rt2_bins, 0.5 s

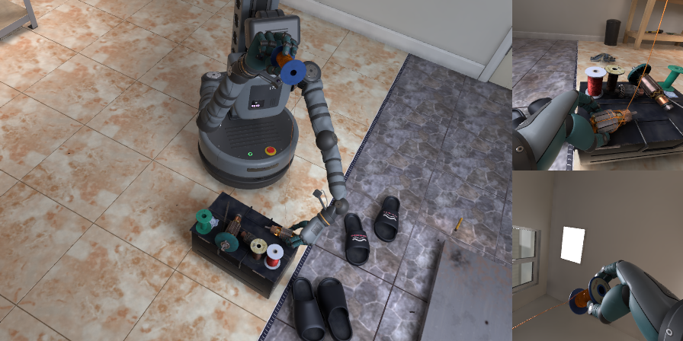R 530 -153 998, 93 -6 36, -30 45 84, 27, tips 16 24 123, 24 70 125, 7 63 125, -10 43 55, -22 42 50. L 553 -6 194, -37 -54 -76, -80 60 -3, 34, tips 16 -21 125, 24 -71 126, 6 -68 126, -10 -43 56, -22 -42 51. Camera 1254 -508 1595, -57 26 -78, 29 95 11

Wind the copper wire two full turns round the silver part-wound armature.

0 128 128 126 128 128 128 222 128 128 128 128 128 128 128 128 128 128 128 128 128 128 128 128 128 126 128 128 128 204 128 128 128 128 128 128 128 128 128 128 128 128 128 128 128
